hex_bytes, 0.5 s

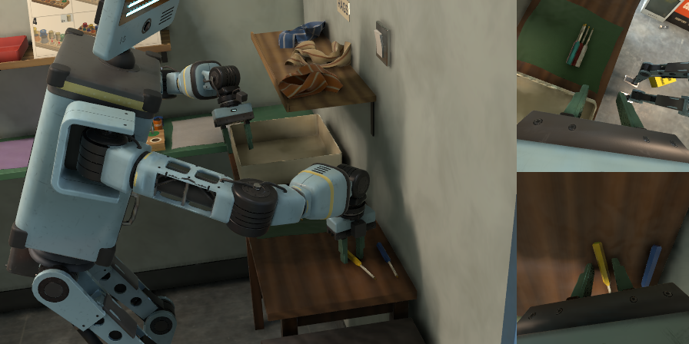R 158 980 1448, 0 100 -1, 91 0 41, 33. L -117 842 1833, 15 87 -47, -95 1 -30, 51. Base. Camera 994, -3 45 89, 100 8 0

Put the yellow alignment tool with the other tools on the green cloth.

8007FF8007F37FC7FFC2B800800800800800800891800800800
